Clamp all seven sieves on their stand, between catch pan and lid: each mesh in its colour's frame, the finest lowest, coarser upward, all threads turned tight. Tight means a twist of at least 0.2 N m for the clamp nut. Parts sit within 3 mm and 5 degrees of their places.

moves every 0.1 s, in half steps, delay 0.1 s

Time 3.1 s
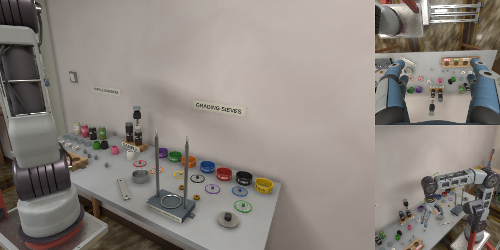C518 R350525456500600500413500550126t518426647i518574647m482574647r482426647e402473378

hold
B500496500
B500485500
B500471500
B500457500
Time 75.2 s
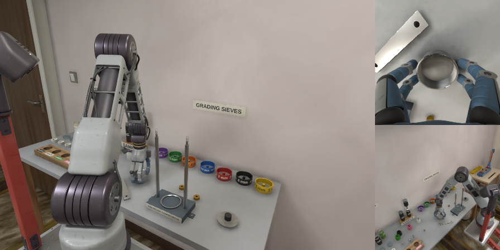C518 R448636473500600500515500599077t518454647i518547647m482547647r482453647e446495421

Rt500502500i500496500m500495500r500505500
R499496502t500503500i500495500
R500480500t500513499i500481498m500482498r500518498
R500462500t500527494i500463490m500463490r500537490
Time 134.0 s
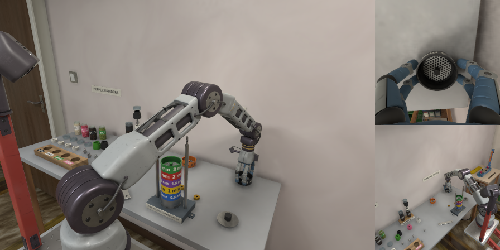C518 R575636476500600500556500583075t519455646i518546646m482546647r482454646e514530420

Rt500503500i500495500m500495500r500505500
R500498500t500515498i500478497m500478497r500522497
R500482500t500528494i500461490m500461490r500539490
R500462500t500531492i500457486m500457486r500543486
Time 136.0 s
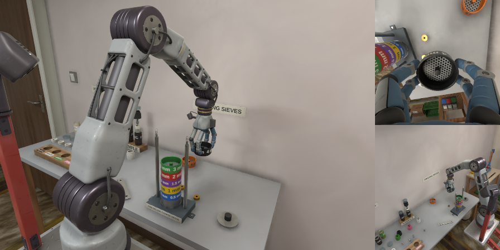C518 R518588457500600500565500576067t519459646i518542647m482542647r482459647e471482391

R416456454500508500500t500509499i500486498m500486498r500513498
R423466442500512500500r500514498
R433480429499516502500
R444490421499518502500i500487499m500487499r500513499
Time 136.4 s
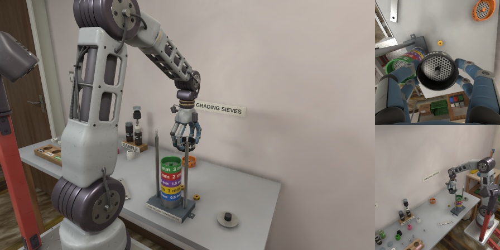C518 R500580446501600500570499571067t519459646i518541646m482541646r482459646e457476377

R453496417499522502500
R461498420499524502500
R473500438499522502500
R482500459500516500500
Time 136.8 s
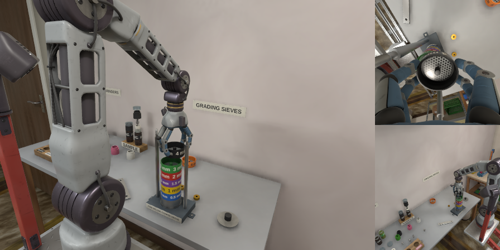C518 R491579429500600500581500559067t519459646i518541646m482541646r482459647e448473360

R492500482
R498498492497502501500
hold
hold
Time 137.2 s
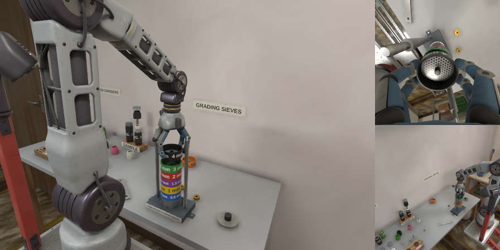C518 R489579425500600500584500555067t519459646i518541646m482541646r482459647e445473356

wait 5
R502500501
hold
hold
hold
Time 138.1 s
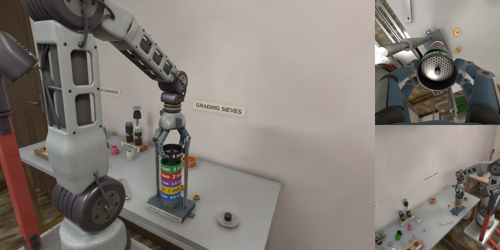C518 R489579426500600499584501555067t519459646i518541646m482541646r482459647e445473356

R500512500
R499522502
R499524502
R497518501
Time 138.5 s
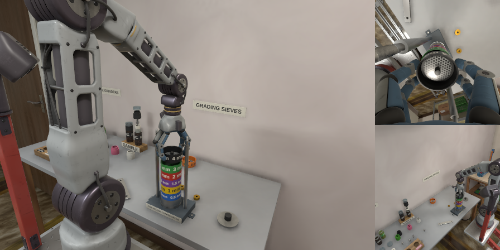C518 R489582426500600499584501555067t519459646i518541646m482541646r482459647e446473357

R500516500
R500514500
hold
hold
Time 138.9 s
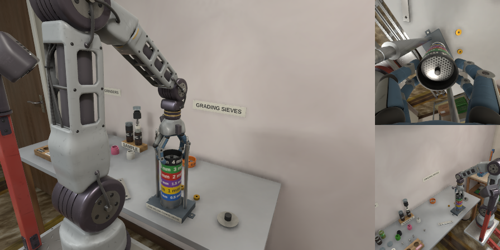C518 R489586426500600500584500555067t519459646i518541646m482541646r482459647e447473359

hold
R500502500500500500500
hold
Rt499507499i501489499m501489499r501512499
Rt500503500i500495500m500495500r500505500
Rt501500500i500500501m500500501r500500501
Rt500499500i500501500m500501500r500499500
hold
Rt500499500i500501500m500501500r500499500
Rt500498500i500502500m500502500r500498500
R500488500t500494500i500506500m500506500r500494500
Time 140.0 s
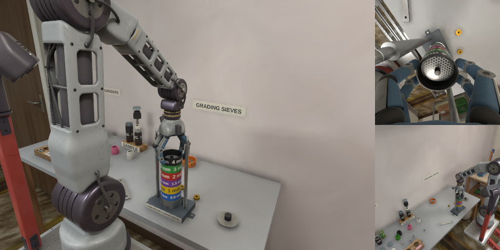C518 R489586426500600500584500555071t519456646i518544647m482543647r482456647e447473359

R500470500
R502460504500498500500
R505462512500496500500i500501500r500499500
R513476530500488500500
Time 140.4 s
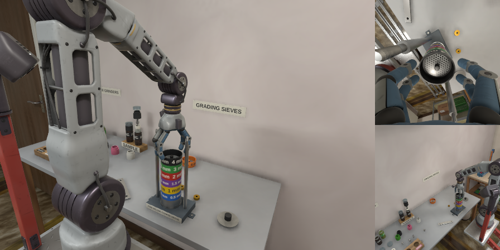C518 R489580427500600500583500555082t519451646i518549647m482549647r482451647e445473357

R522490550500480500500
R535500571500478500500
R544500588500476500500
R546510596500478500500
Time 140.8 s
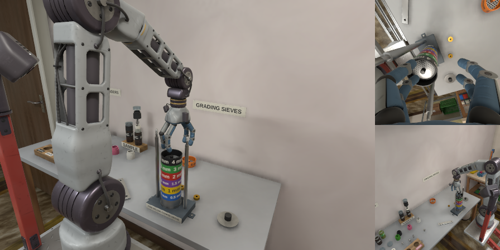C518 R495577438500600499575500566082t519451646i518549647m482549647r482451647e450473364

R541522597503482499500
R530538596503486499500
R521552595500490500500
R512562595500492500500
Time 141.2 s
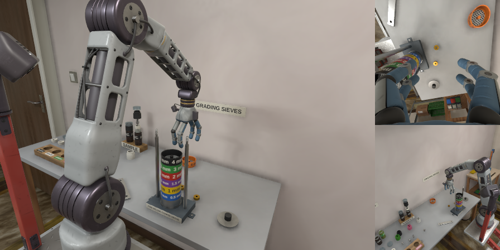C518 R503583459500600499566501575082t519451646i518549647m482549647r482451647e460478383

R507566592503494499500
R505568591503494499500
R507570592503494499500
R507570592500494500500
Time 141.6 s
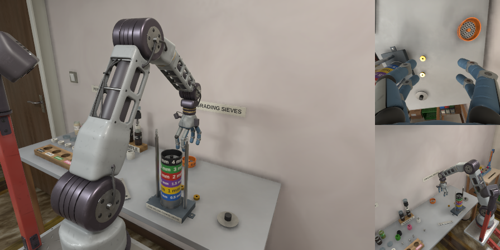C518 R505597479500600499562501578082t519451646i518549647m482549647r482451647e468487403

R505568591500494500500
R505570591503494499500
R505568591503494499500
R505568588
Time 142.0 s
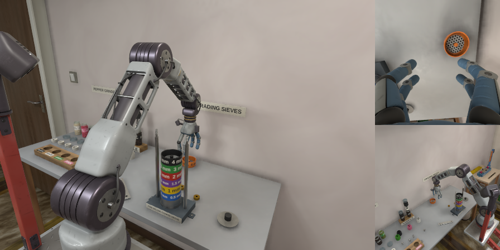C518 R506612498500600500559500581082t519451646i518549647m482549647r482451647e473501421

R504568581500496500500
R503558559503494499500
R501546538503496499500
R502524517
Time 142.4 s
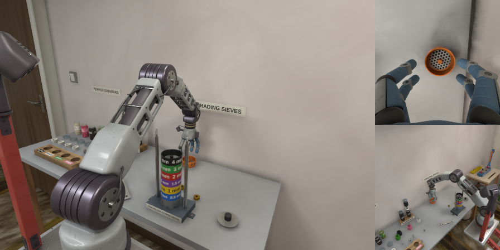C518 R507625513500600500556500583082t519451646i518549647m482549647r482451647e476517436

hold
hold
hold
hold
hold
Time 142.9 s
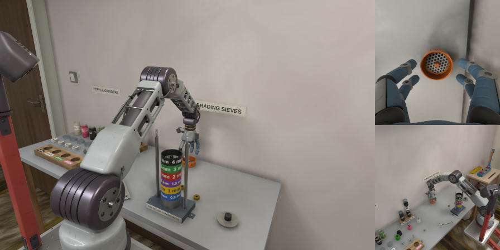C518 R507627515500600500556500583082t519451646i518549647m482549647r482451647e477520438

hold
R503514499
R504526498
R505532496
R502528497
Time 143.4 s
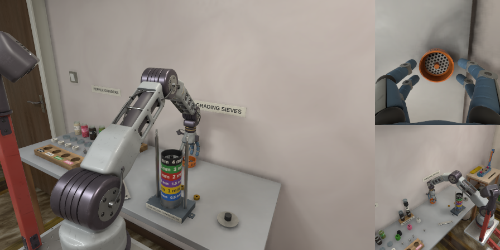C518 R508630514500600500556500583082t519451646i518549647m482549647r482451647e477521438

R500528500
R500524500
R500514500
R500506500
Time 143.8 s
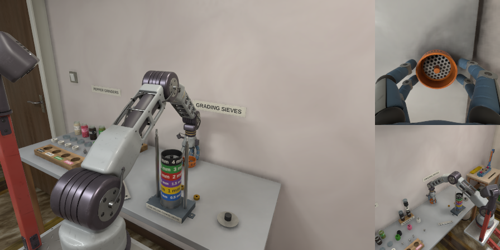C518 R508636514500600500556500583082t519451646i518549647m482549647r482451647e478523440

hold
hold
Rt499503500i500498500m500498500r500501500
Rt499506500i500495500m500495500r500505500
Rt500505500
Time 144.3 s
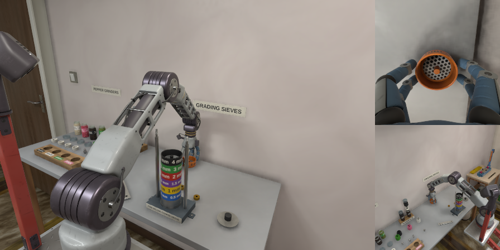C518 R508636514500600500556500583081t519451646i518548647m482549647r482451647e478524440

Ri500495500m500495500r500505500
Rt500503500i500495500m500495500r500505500
R500496500t500503500
R500480500t500507500i500490499m500491499r500509499
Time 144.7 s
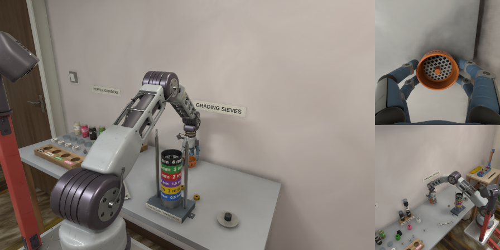C518 R508636514500600500556500583072t519456646i518544647m482543647r482457647e478524440

R500462500t500521497i500470494m500471494r500529494
R500444496t500533492i500454485m500455485r500545485
R498434487t500530493i500458488m500460488r500540488
R498424464500502500500t500523495i500467492m500469492r500531492
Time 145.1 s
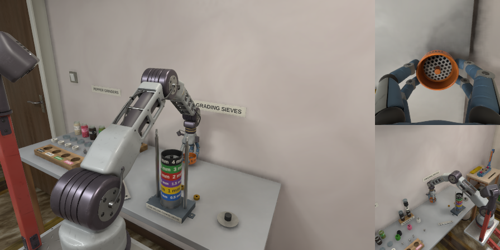C518 R508629514500600500556500583067t519458646i518541646m482539646r482460646e477520438

R496420442500504500500t500516498i500476496m500478496r500522496
R496420424500506500500t499511499i500483498m500485498r500515498
R493426415497506501500t499508499i500487499m500489499r500511499
R494428411497506501500t499507499i500489499m500491499r500509499
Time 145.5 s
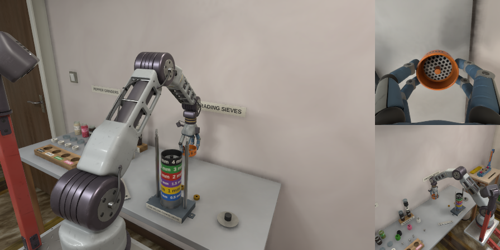C518 R507613503500600501558499581067t519458646i518542646m482540646r482460646e474505426

R495428412500506500500i500488499m500490499r500510499
R495426412500506500500t500510499i500485498m500487498r500513498
R493428413497506501500t500512499i500483498m500485498r500516498
R493428413497506501500t500513499i500482498m500484498
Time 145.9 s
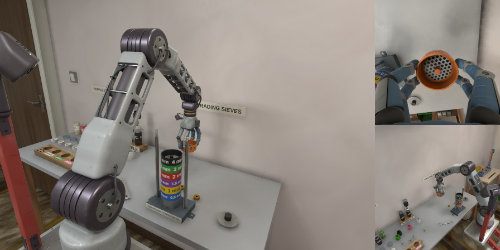C518 R506597484500600501562499579068t518457646i518542647m482540646r482459646e470490409

R493428413t500512499
R494428411500506500500t500511499i500483498m500485498r500515498
R492432410499508502500i500484498m500486498r500514498
R484440408497510501500
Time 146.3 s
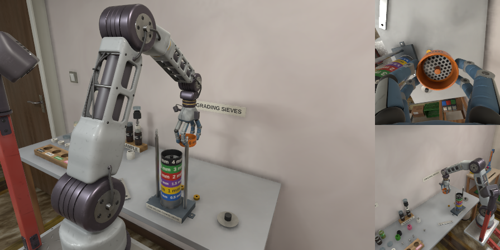C518 R504582465500600501565499576068t519458646i518542647m482540646r482460646e463480390

R476452405497510501500t500510499i500485498m500487498r500513498
R464470406498514499500
R456486408500518500500
R453496413500522500500m500488499r500513499
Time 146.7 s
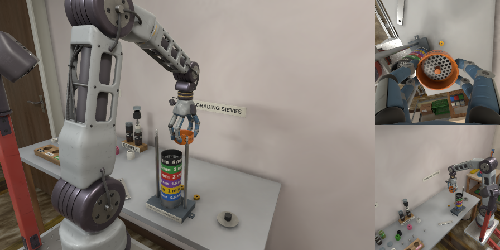C518 R499572445500600500571500571068t519458646i518542647m482540646r482460646e454474371

R459498419499526502500
R471500437497522501500
R483500458497516501500
R491500479
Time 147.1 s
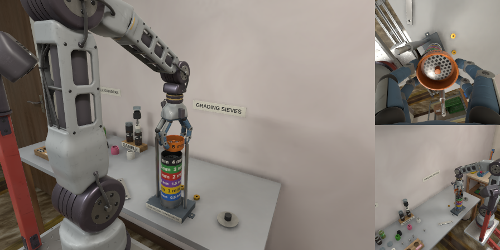C518 R491572428500600501582500558068t519458646i518542647m482540646r482460647e444473355

R497498494500504500500
R500500500
hold
hold
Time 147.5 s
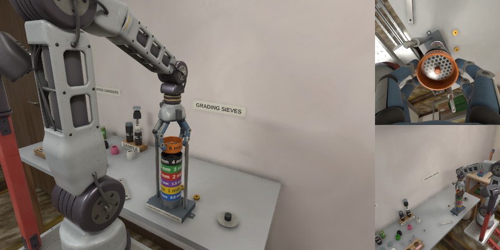C518 R489572426500600500584500554068t519458646i518542647m482540646r482460647e443473353

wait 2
R498510499
R499520497
R499522497
R500518500
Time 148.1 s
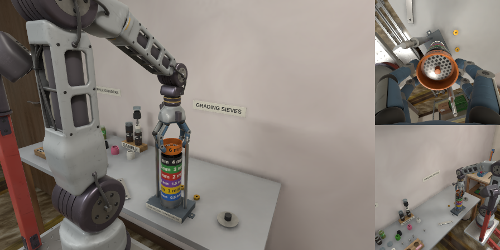C518 R489574425500600500584500555068t519458646i518542647m482540646r482460647e443473353

R500516500
R500516500
hold
hold
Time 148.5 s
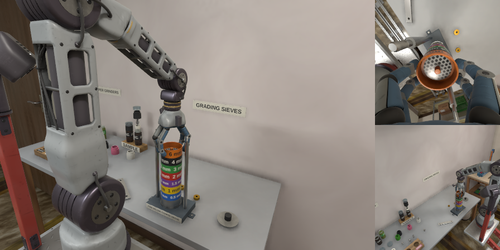C518 R489578425500600500584500555068t519458646i518542647m482540646r482460647e444473355

R500502500
hold
Rt499507499i500489499m500490499r500510499
Rt500503500i500496500m500497500r500503500
Rt500499500i500501500m500501500r500499500
R500502500
Rt500499500m500501500r500499500
Rt500499500i500501500m500501500r500499500
R500498500t500497500i500503500m500503500r500497500
R500484500t500494500i500507500m500508500r500493500
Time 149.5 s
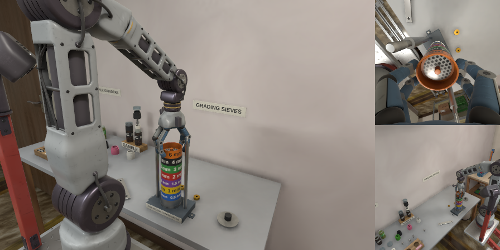C518 R489578425500600500584500555072t519455646i518544646m482542646r482457647e444473355

R500466500t500496500i500505500m500506500r500494500
R500460500
R500464500
R500476500
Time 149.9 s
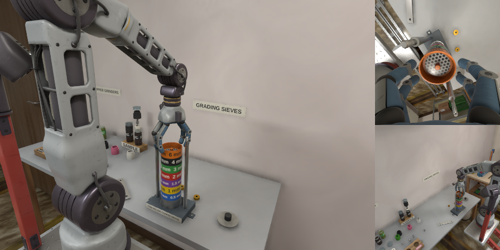C518 R489573425500600500584500555082t519451646i518549647m482548647r482452647e443473352

R500492500
hold
hold
R509500517t500503500i500498500m500498500r500502500
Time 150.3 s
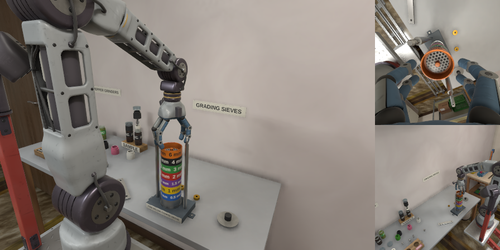C518 R489570425500600500584500555083t519451646i518549646m482548647r482451647e442473351

R520500537t500507500i500495500m500495500r500505500
R534502561t500510500i500491500m500491500r500509500
R541500577t500510500i500489500m500489500r500511500
R546504584t500509500i500489500m500489500r500511500
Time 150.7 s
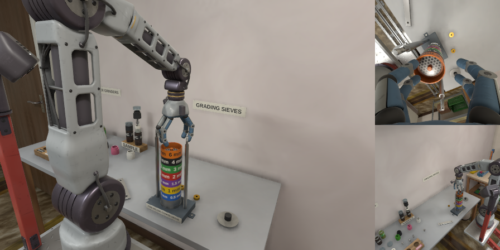C518 R493570432500600500584500555071t519457646i518545646m482544646r482456647e446473358

R544506576t500509500i500489500m500489500r500511500
R543514553500498500500t500510500i500488500m500488500r500511500
R542522527500496500500t500503499i500495499m500495499r500505499
R546536496503494499500t500515496i500479494m500479494r500521494
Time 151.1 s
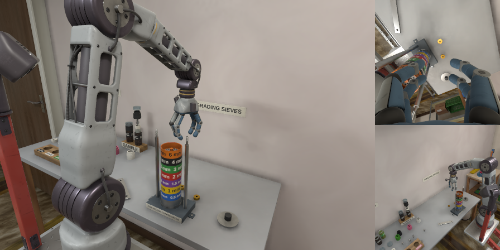C518 R503571447500600499584501555046t519469647i518531647m482530647r482469647e456475374

R552550474503492499500t500502500i500499500m500499500r500502500
R559562458501490498500t500501500i500498500m500497500r500503500
R564570449500490500500t500497502i500506503m500506503r500494503
R565572443500490500500
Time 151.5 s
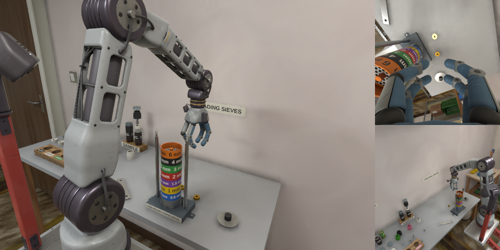C518 R514581444500600500580500560031t519476645i518523645m482522645r482478645e462476378

R563574442500490500500
R561574443499490497500
R559574442499492497500
R554576439501492498500
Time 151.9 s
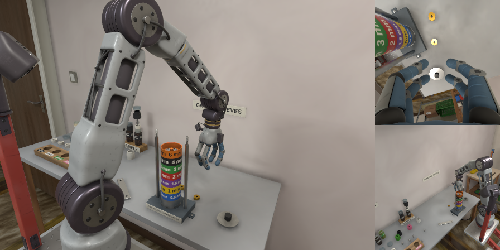C518 R527597432499600500576500565034t519475646i518526647m482524647r482475647e471479380

R550576437500490500500
R549576436498484499500
R550576437498480499500
R548574440501476498500
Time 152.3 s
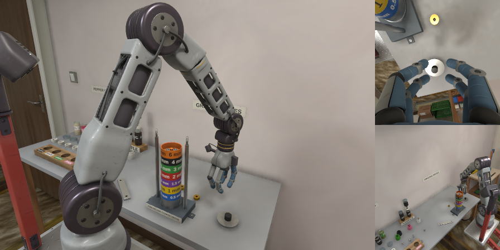C518 R538613418499600500570500571034t519475646i518526647m482525647r482475647e483484382

R544570447501474498500
R530556464498480499500
R515540481498490499500
R506520494
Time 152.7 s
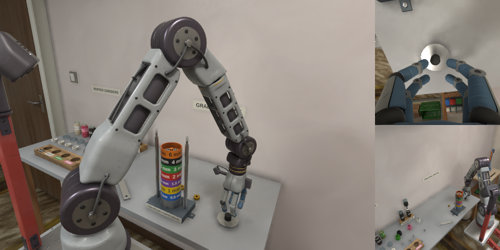C518 R547627408499600500557500582034t519475646i518526647m482525647r482475647e496490382

R501508498
hold
hold
hold
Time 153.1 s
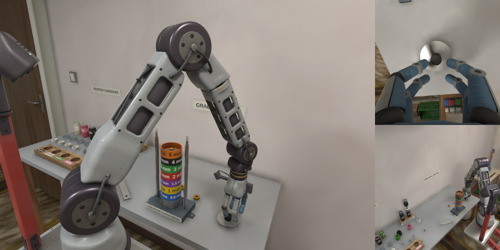C518 R548630407500600500556500583034t519475646i518526647m482525647r482475647e498491383

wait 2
R501506498
R502516497
R500522496
R499522497
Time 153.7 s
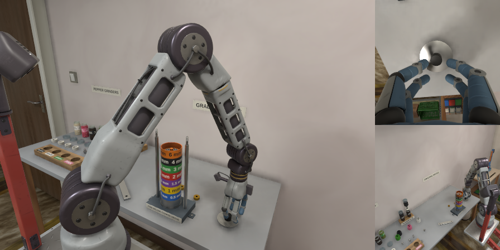C518 R548632406500600500556500583034t519475646i518526647m482525647r482475647e499492383

R500520500
R502518501
R500512500
hold
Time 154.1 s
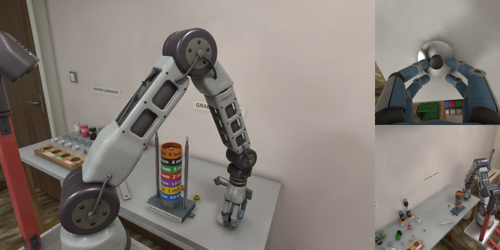C518 R548636406500600500556500583034t519475646i518526647m482525647r482475647e502494384

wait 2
Rt500503500i500496500m500496500r500504500
Rt500505500i500495500m500495500r500506500
R500500500500498500500i500495500m500494500
Rt500505500i500495500m500494500r500506500
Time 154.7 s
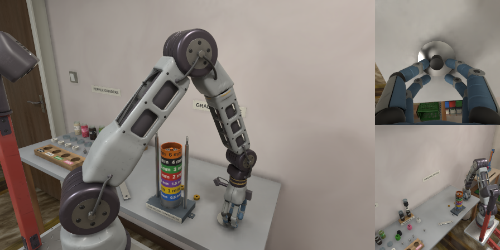C518 R548637406500600500556500583029t519478646i518523647m482522647r482478647e503495384

Rt500505500i500495500
Rt500503499i500495498m500495498r500505498
Rt500506498i500488496m500490496r500510496
R502496501t500510496i500482493m500486494r500515494
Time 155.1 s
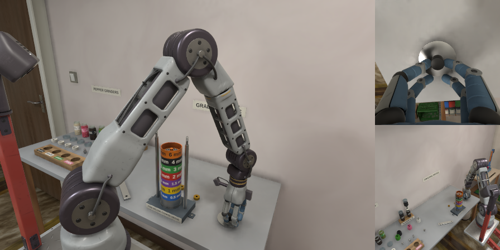C518 R548637406500600500555500583022t519481647i518520647m482516646r482484646e503495384

R500480500i500484493r500512495
R499462502500502500500t500513495i500483494m500492497r500508497
R498446503
R496432507
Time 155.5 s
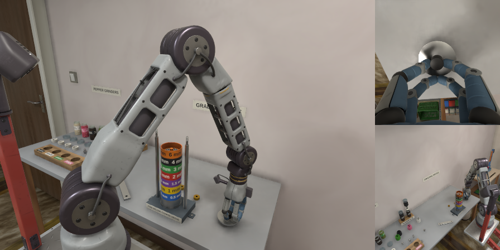C518 R548633406500600500556500583020t519481647i518518646m482506642r482494642e500492383

R482422520
R466416536500502500500
R454418547
R447420555502504501500
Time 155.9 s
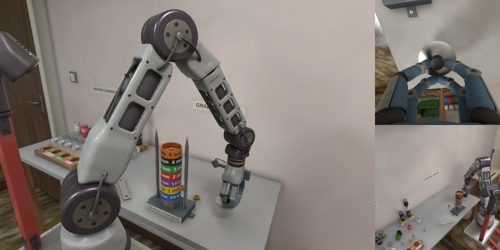C518 R544617410500600500557500582020t519482646i518518647m482506643r482494643e488485380

R445422559
R444422558499504502500
R444424558
R443424559500504500500
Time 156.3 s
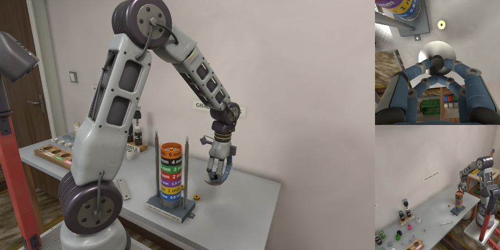C518 R533600422500600500559500581020t519482646i518518647m482506643r482494643e474479378

R444424558502504501500
R445422559
R445422559501502503500
R444424558500504500500
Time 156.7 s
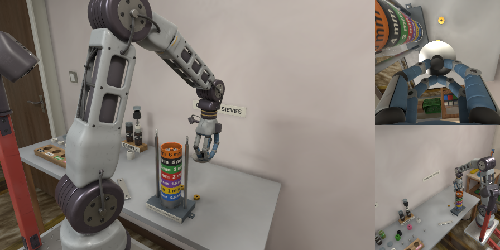C518 R521584435500600500560500580020t519482646i518518647m482506643r482494643e463476375

R446430545500504500500
R448440530
R454454508
R458470485501502503500
